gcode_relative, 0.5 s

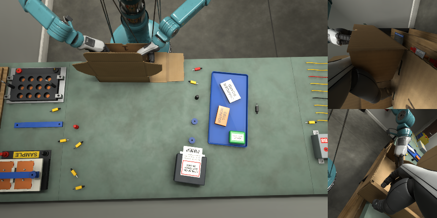R 394 -122 53, 0 -6 -100, 11 99 -6, 18, tips 15 30 124, 15 82 125, 6 43 71. L 463 84 19, 72 -3 -69, 2 100 -3, 0, tips 15 -34 124, 21 -49 125, 5 -50 124. Base. Camera 898 159 1007, -24 1 -97, 2 100 0

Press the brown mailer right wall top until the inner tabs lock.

T1 G91 G1 X0.0 Y0.0 Z0.0 A0.0 B0.0 C0.0 S11.5
T1 M100 (thumb) 0.7 5.5 0.0
